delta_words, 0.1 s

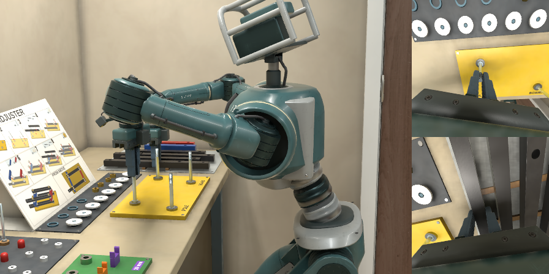R -175 488 1886, 0 100 0, 18 0 98, 25. L -201 411 1500, 0 100 0, 46 0 89, 8. Base. Camera 516, 0 21 98, 100 2 0

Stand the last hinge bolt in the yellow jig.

R tipaway 0 close 12 L down 5 close 8 B500500500
